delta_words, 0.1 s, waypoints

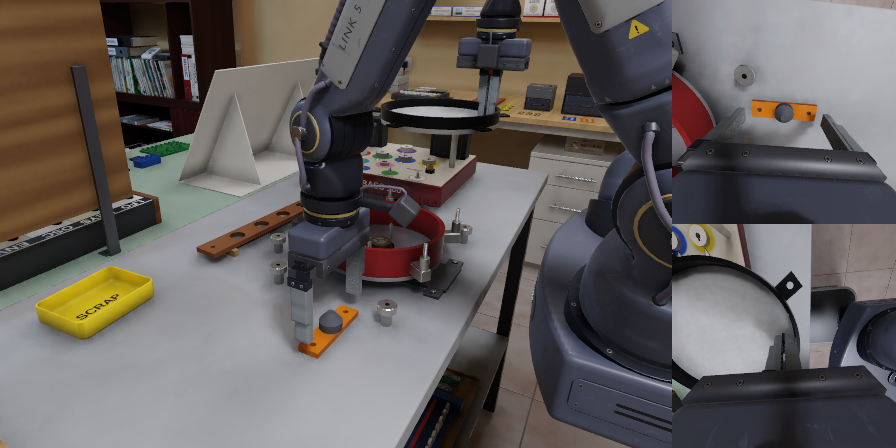R 268 153 847, 1 100 0, 87 -1 -50, 3. L -3 331 496, 0 100 -1, -50 0 -87, 110. Base. Camera 369, 0 40 91, 100 -1 0

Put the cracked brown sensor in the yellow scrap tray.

R up 1 tipaway 0 close 3 L right 3 up 46 away 8 cw 14 close 40 B500500500
